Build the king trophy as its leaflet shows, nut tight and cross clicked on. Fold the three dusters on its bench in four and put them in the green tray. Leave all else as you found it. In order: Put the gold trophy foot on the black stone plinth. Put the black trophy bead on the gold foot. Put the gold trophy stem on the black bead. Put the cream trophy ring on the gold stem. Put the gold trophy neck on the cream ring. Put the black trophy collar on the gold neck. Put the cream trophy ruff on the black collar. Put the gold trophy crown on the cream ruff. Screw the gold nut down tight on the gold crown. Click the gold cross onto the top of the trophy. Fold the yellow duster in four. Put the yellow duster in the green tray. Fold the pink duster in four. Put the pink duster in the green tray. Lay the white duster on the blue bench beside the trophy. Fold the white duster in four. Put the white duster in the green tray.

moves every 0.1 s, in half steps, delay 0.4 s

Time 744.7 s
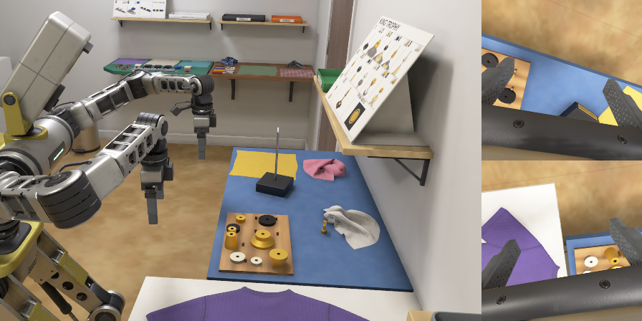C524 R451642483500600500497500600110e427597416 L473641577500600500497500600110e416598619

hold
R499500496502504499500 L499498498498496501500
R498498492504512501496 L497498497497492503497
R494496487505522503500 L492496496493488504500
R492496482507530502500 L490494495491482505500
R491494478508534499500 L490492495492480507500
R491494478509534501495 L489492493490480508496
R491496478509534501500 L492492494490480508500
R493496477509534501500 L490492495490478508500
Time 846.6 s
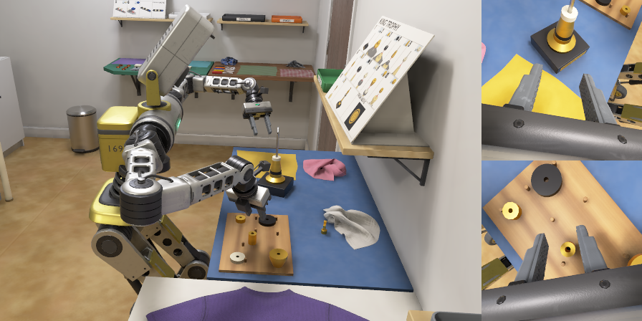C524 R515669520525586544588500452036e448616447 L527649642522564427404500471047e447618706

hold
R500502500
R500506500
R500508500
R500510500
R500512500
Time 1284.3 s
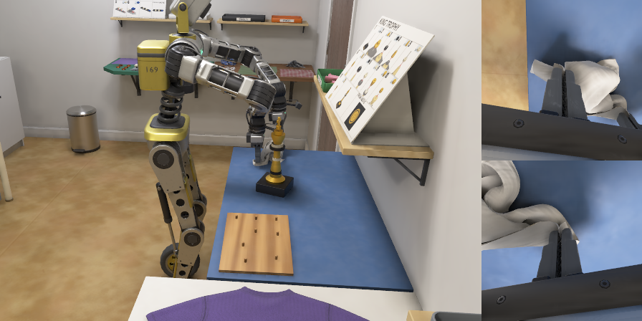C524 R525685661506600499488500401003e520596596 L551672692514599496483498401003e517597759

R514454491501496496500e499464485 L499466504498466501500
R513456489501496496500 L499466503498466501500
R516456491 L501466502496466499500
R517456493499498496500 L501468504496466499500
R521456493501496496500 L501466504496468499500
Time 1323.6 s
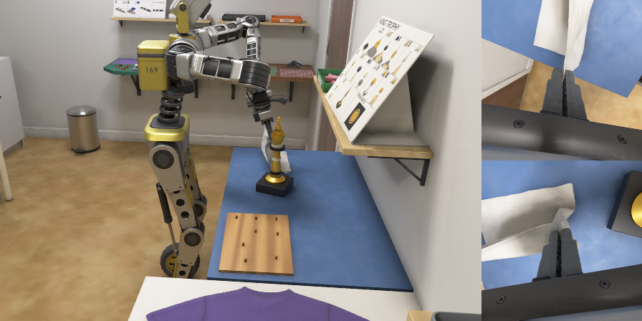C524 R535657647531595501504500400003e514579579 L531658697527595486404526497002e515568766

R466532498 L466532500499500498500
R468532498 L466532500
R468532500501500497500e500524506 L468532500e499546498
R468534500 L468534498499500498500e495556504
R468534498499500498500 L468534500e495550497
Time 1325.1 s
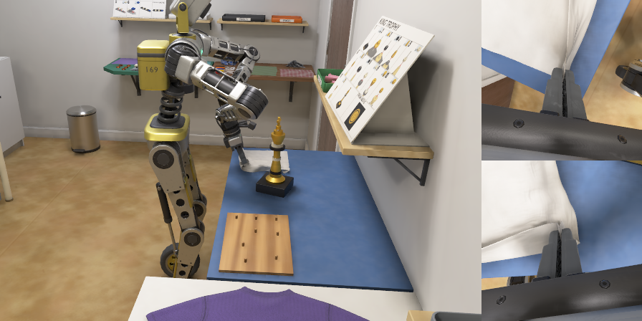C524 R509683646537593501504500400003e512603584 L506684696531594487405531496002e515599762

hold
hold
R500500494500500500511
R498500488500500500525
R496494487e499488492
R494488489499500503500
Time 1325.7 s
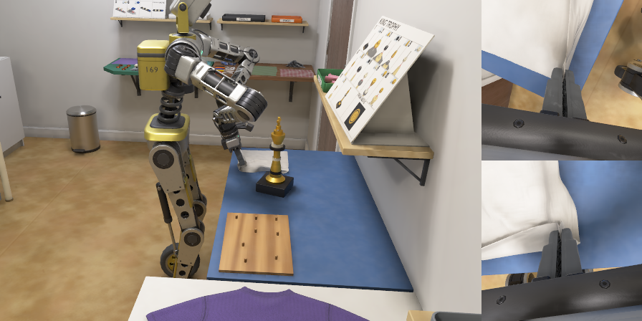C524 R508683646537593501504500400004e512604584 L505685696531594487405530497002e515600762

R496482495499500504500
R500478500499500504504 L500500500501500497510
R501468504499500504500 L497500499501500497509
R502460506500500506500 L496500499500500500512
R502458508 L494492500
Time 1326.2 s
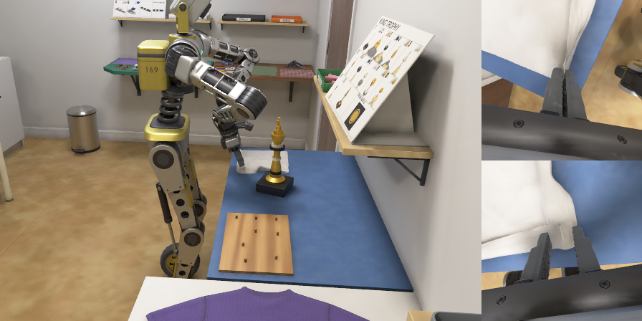C524 R507681644536593501504500400028e511601581 L505685696531594487405530497002e515600762

R505458509499500504500 L496484501501500502507
R508458510499500504500e511468507 L501474502501500504500
R506460513499500504503e513468506 L504464501502498506506
R509460514e511472507 L513450500501494508500e509452503
R509460514501500502500e509474508 L521442501501488510500
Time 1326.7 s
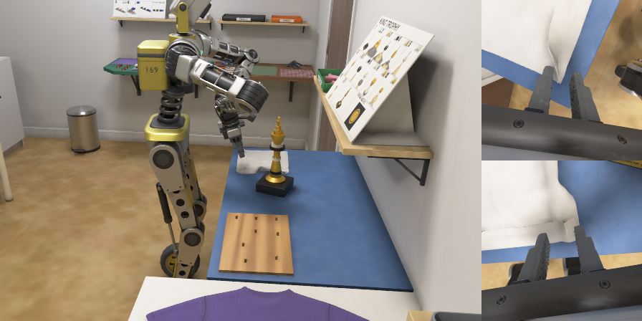C524 R508669646531595501504500400032e513594580 L505683696531594487405530497026e515600762

R508464512501500502500 L528446501497480511500
R508470510499500503500 L532458502493472511500
R507476508499500503500 L536470501492470509500
R506482506 L537476498492470509503
R503490503 L535478499492470509500
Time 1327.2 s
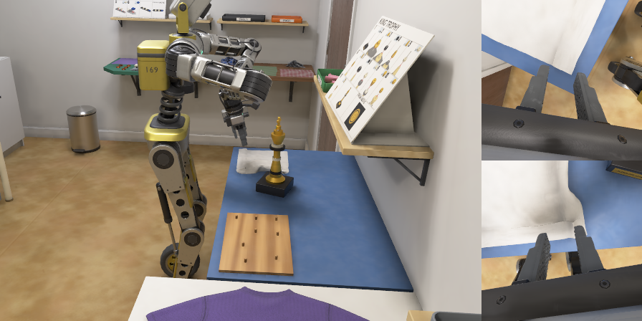C524 R510660649529596501504500400035e515586582 L509671696524596490403523488032e517588764

L535480499492470507500
L536480501492468507500
L535480499492468507500
L535480499492470507500e497488503
L534480500494472506500
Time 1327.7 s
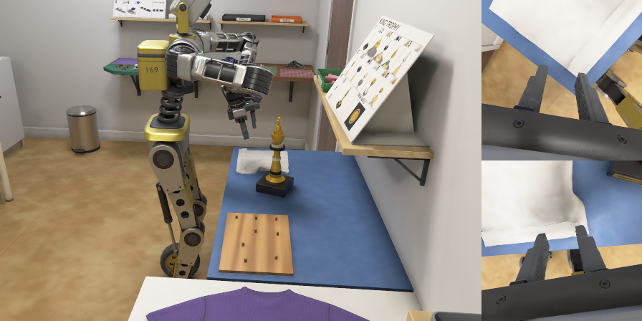C524 R511655650528596501504500400035e516584583 L518663696519597488410513459035e514584770

L530480501494474506500
L527484500494476506500
L521488500495480504500
L515490499497486503500
L508496499
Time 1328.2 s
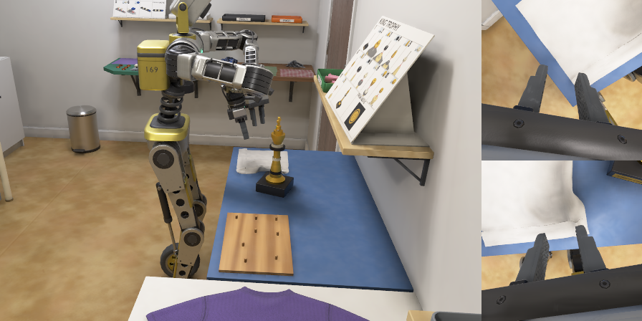C524 R511656650528596501504500400035e516584583 L528658696516598486424504435035e513581772

hold
L500500500500500500500
hold
hold
R503504501501492502500 L500504500497506499500
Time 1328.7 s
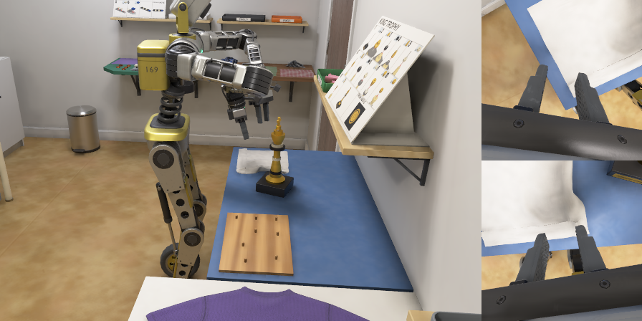C524 R511656650528596501504500400035e516584583 L531656696515598486432500427035e513581772

R507508502499482503500 L499508498497510499500
R509510503495474504500 L497512497497514499500
R512512505496468506500 L498512494495520497500
R513514506496464506500e501488502 L499514496495522497500
R512516505496464506500e501488504 L497516497495520497500
R512514505496464506500e503486501 L497514497495520497500
R512514505496464506500 L497514497493522498500
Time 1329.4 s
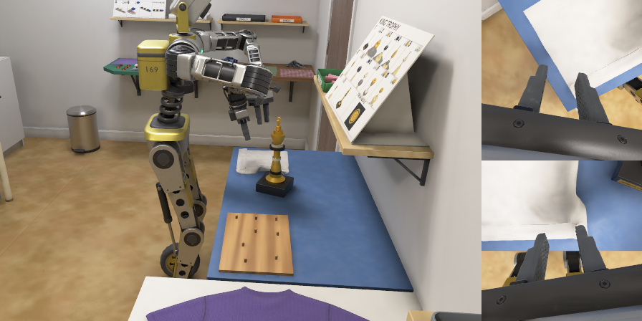C524 R513658651524597503522498403035e515583582 L531658695515597481424499435035e512582774

R512514505495464504500 L499514496493522498500
R512514505495464504500 L499514496495520497500e497498505
R511514503494464506500 L497514497495520497500
R512514505494464506500 L497514497495522497500
R512514505496464506500 L497516497496520499500
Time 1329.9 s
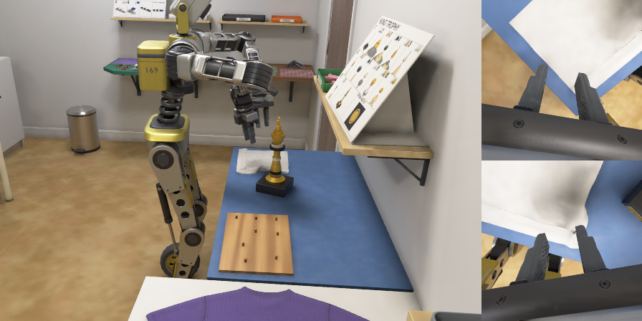C524 R516661652519598506551495414035e516580583 L530662695512596474413498450035e510585776

R514514504496464506500 L497514497496520499500
R513514502496464506500 L497512497495522497500
R511512503496464506500 L497514497495520497500
R511512503495464504500e509492520 L497514497493520498500
R512514505495462504500 L497514497493522498500
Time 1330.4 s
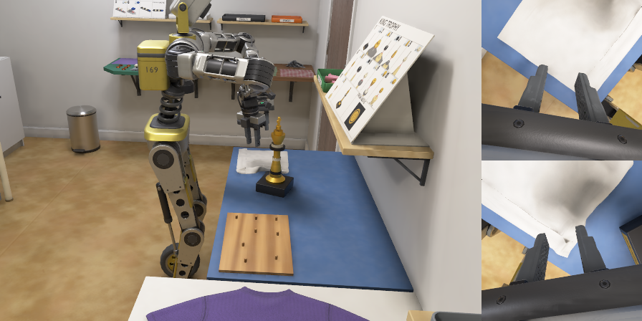C524 R520666653511599505580495440035e518578586 L529666693508594467405498470035e510586776

R514514504496464506500 L497514497495520497500
R511514503496464506500 L497514497495520497500
R511512501496468506500 L497512497495520497500
R509512501495472504500 L497510499496516499500
R507508502497478503500 L497508499497512499500
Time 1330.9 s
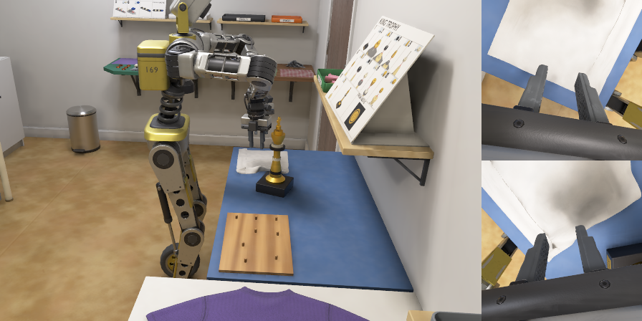C524 R524670654504600503596497471035e520577591 L529670693503592461401499490035e509588777

R505506503499484503500 L497506499497508499500
L497504499
R502500499500498500500 L500502500500502500500
hold
R500500500
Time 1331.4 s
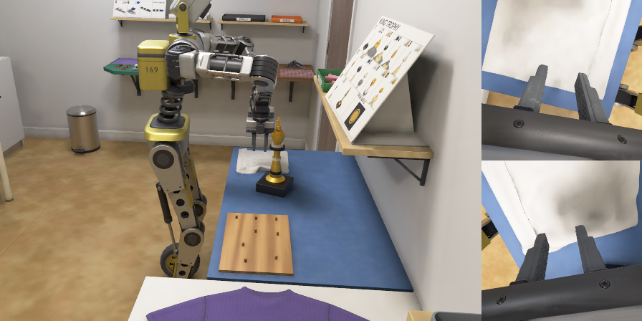C524 R526672655500600500600500493035e521578594 L528672692499591458400500503035e509590777

R500502500 L500500500
R500508500 L500506500
R500516500 L500516500
R498526501 L498524501
R497532499 L500530500
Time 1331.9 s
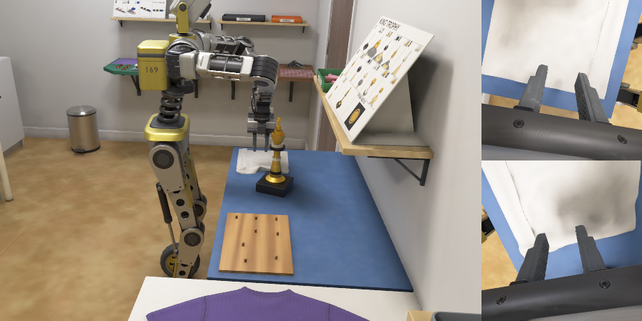C524 R526673655500600500600500495035e521578594 L528673692498591458400500505035e509590776

R497534499 L500532500502500499500
R499534498e504516513 L500532500e506510487
R500532500e502520514 L500530500
R498532501e498528501 L498530501
R497530499e494536496 L498528501
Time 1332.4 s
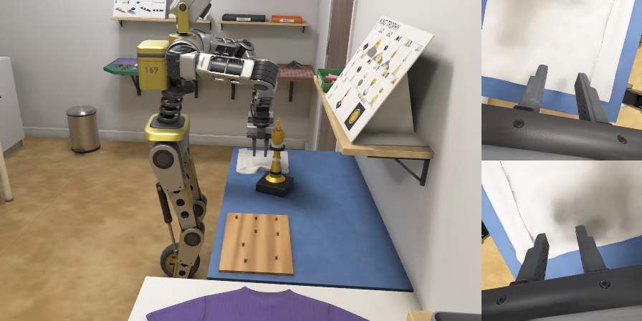C524 R526681655500600500600500495035e522583596 L528680692498591458400500505035e509594775

R499526498e494530494 L500524500502500499500
R502520499e496522501 L500520500
R500514500 L500516500
R498506501
R500502500500500500497
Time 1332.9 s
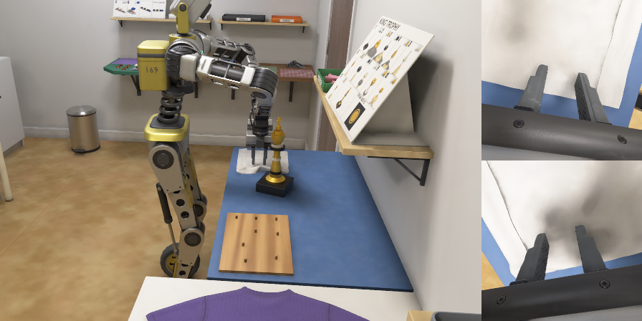C524 R525688654500600500600500495035e521590596 L528688692498591459400501505035e510597772

L497500499501500502497
L498500501501500502496
L500500500500500500500
L500500500499500498503
L500500500
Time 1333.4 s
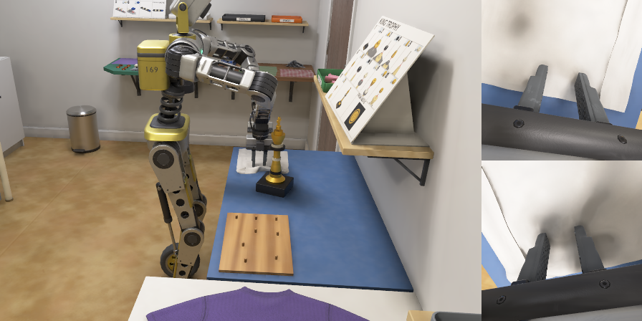C524 R525690654500600500600500495032e521592597 L527689692498591459400500505032e510598771

R500500500500500500503
hold
hold
R500502500500500500497 L500502500
R500504500 L499502498
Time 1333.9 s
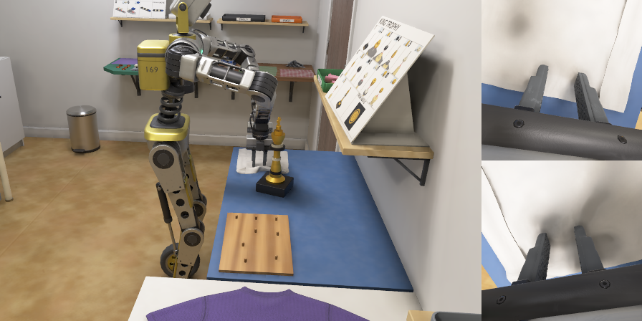C524 R525690655500600500600500495035e521592597 L527689692499591459400501505034e510598771

L499502498
hold
R500504500 L500504500
R500504500500500500497 L499504498501500502495
hold
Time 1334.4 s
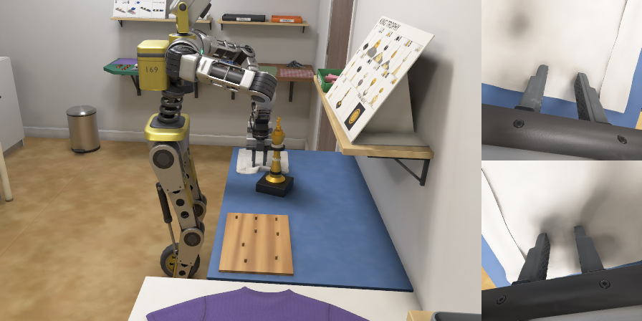C524 R525690655500600500600500495032e521592597 L527689692499591459400501505034e510598771

hold
hold
R498504501500500500496 L500504500500500500496
hold
R499504498500500500496 L501504502500500500495
hold
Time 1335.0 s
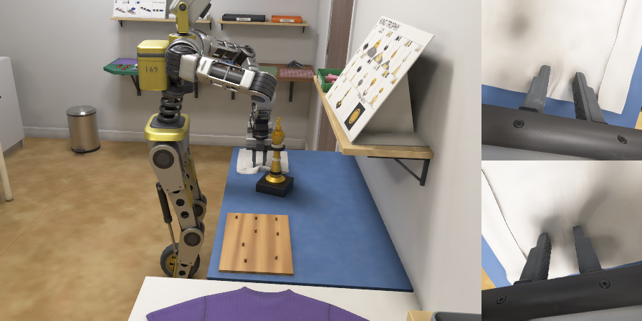C524 R525690655500600500600500495029e521592597 L527689692498591459400500505029e510599771

R499506498500500500495 L500504500500500500496
hold
R500504500498500501496 L500506500500500500496
hold
R500504500500500500496 L499504503502500499497
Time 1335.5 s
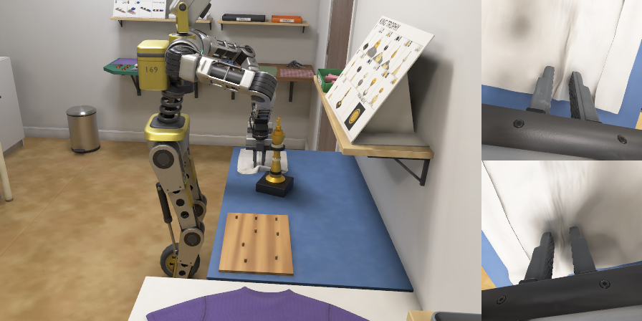C524 R525690655501600500600500496016e521592597 L528689691498591459400500505016e510599771

hold
hold
L500506500
hold
hold
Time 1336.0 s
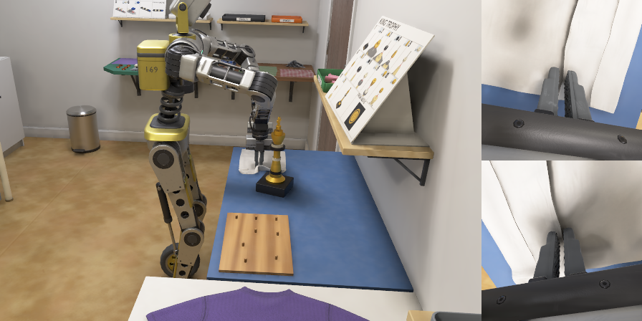C524 R525690655500600500600500496007e521592597 L528689691499591459400501505009e510599771

hold
R499506498 L499504503
hold
R499504498 L500506500
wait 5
L498504501
hold
R501506497
R501506497500500500495 L500506500501500502495
R499504498
hold
L499504503500500500500
hold
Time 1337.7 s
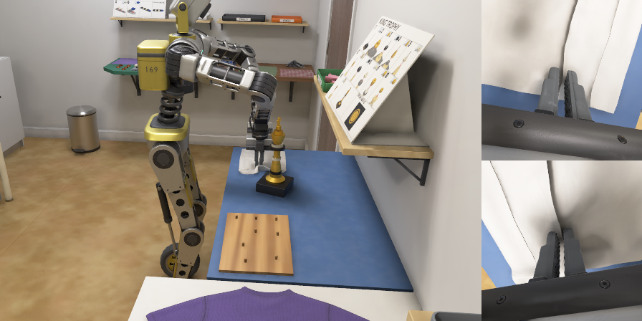C524 R525690655501600500600499496002e521592597 L528689691498591459400500505002e510599771

L500506500
hold
hold
R501506497
hold
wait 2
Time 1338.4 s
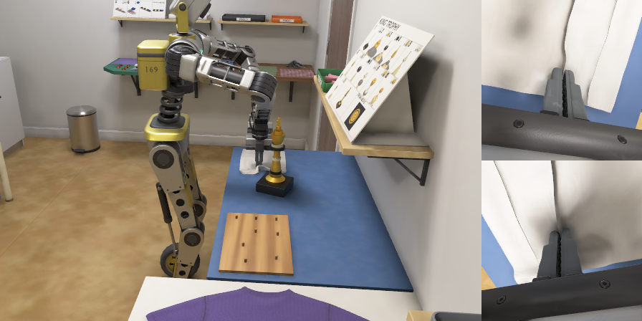C524 R525690655501600500600499496002e521592597 L528689691498591459400500505002e510599771

hold
R499504498
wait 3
R502506499 L499504503
hold
L500506500
hold
R499504498
hold
R499506498
hold
hold
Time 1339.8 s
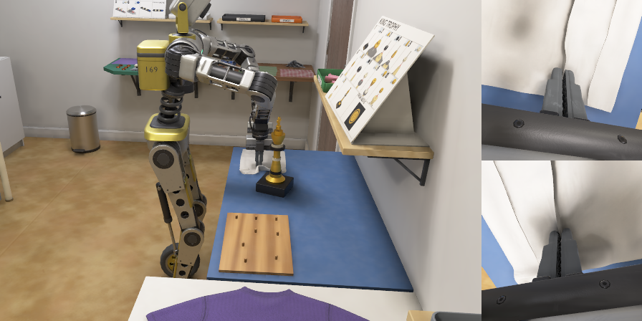C524 R525690655501600500600499496002e521592597 L528689691498591459400500505002e510599771

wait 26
L500500500
hold
hold
hold
L502500499500500500507
hold
hold
L500502500
L500502500500500500495
hold
hold
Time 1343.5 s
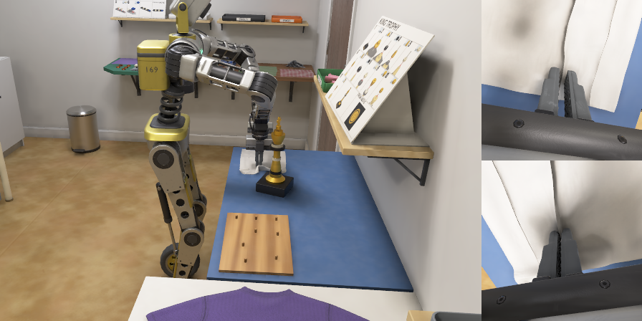C524 R525690655501600500600499496002e521592597 L528689692498591459400500505009e510599771

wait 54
R498494501 L498492501
R496482501 L494482502
R495466504 L492468502
R493456504 L493456504
R493454504 L496452506
R497454505 L497452505
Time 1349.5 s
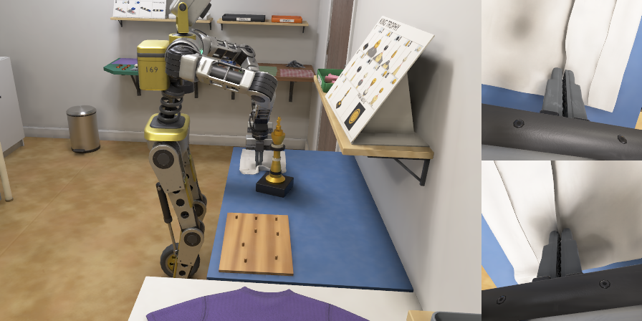C524 R525688655500600500600500496002e521591596 L527687692498591459400500504002e510598772

R499454504 L499454504
R504452505 L503454503
R508454504 L508454504
R511454503 L509454503e498472507
R515456501 L515454501e501468504
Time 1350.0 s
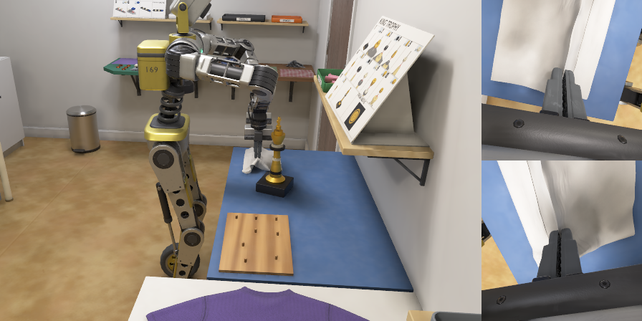C524 R524677656501600500600499496002e521584594 L526676693499591459400500504002e508591777

R519456500 L516456499
R520458498e497470497 L520458496
R520460496 L522458495
R520464496 L522464495
R520468496 L520468496
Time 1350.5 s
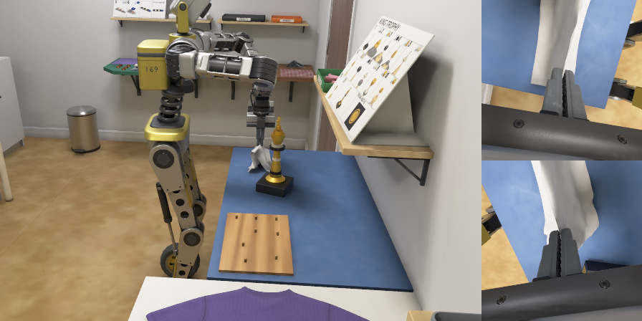C524 R527663657501600500600499496002e521577592 L529662694498591459400500504002e508583779

R516476497 L516476497
R512482498 L510482499
L506490498
R502498499
hold
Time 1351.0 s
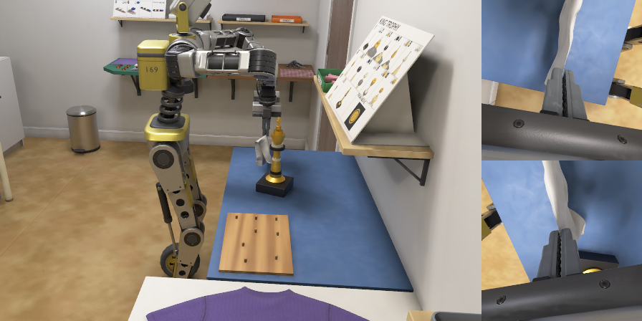C524 R532654656500600500600500496002e519571590 L534653693498591459400500505002e509579778

hold
hold
hold
hold
hold
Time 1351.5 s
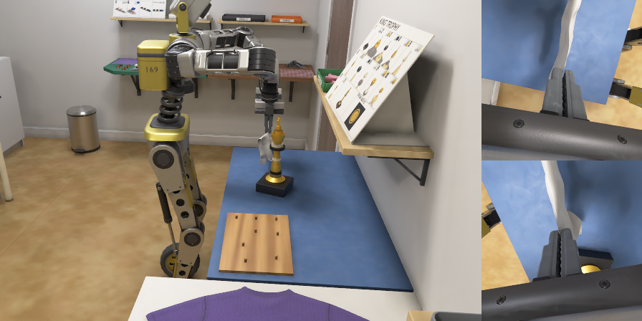C524 R533653655500600500600500496002e519570590 L535651692498591459400500505002e509579778

hold
hold
hold
hold
R508504499 L509504501
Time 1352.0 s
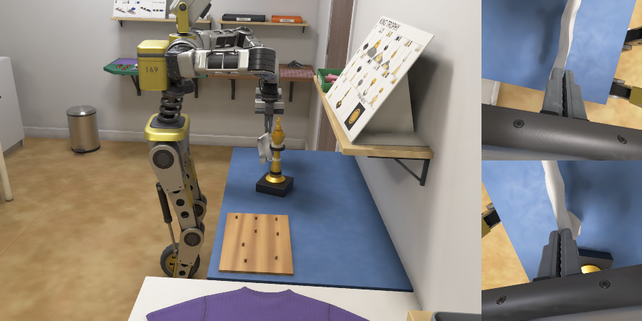C524 R533653655500600500600500496002e519570590 L535652692498591459400500505002e509579778

R518512498 L519510500
R523522499 L523520499
R521528500499500498500 L520530498499500498500
R506532500501500496500 L506534498498500494500
R489534499500500494500 L489534499499500492500
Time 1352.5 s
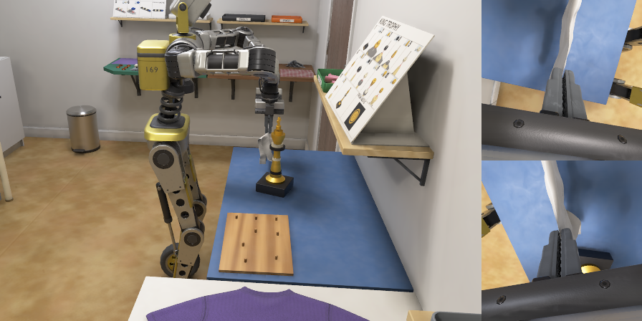C524 R535654655500600500600500496002e519571591 L537653693498591459400500504002e509580777

R475528500499500492500 L473528502500500494500
R465520503499500492500 L465520503500500494500
R461514504500500494500 L461516502499500492500
R461514502500500494500 L461514502499500492500e492500509
R461516502500500494500 L463516502500500494500
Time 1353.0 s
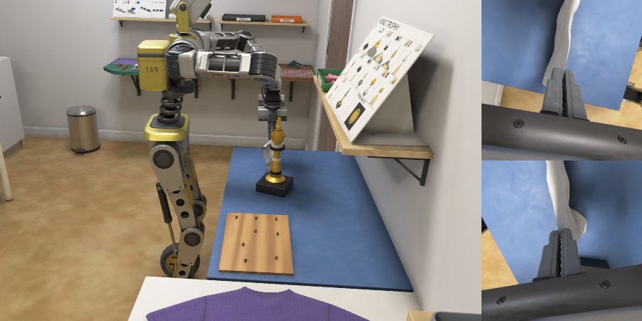C524 R534662655504600500600496496002e520575592 L537661692502591459400504505002e510584777

R463518502500500494500e504508511 L465518501500500494500
R465522501500500494500 L465522501500500494500
R468524500500500494500 L466524500500500494500
R468528500498500494500 L468526500500500494500
R470528499499500492500 L471528501500500494500
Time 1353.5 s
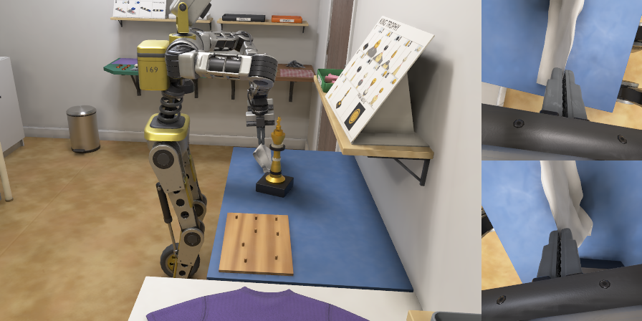C524 R524667656511599500599489496002e521577593 L526666693508591459401511505002e507586779

R470528499499500492500 L471530501498500494500
R470528499500500494500 L470530499498500492500
R471530501500500494500 L470530499499500492500
R471532501500500494500 L473530500500500494500
R472532499500500494500 L473532500500500494500e487530498
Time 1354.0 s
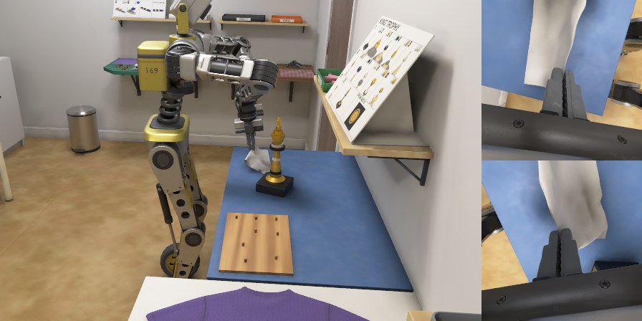C524 R516673656517599499598483496002e522584596 L519672693514590459402517504002e504594781

R474532498498500494500 L473532500
R477530499499500496500 L477530499501500496500
R480526498501500496500 L481526500501500496500
R485520499501500496500 L485518499499500496500
R489514499 L489514497
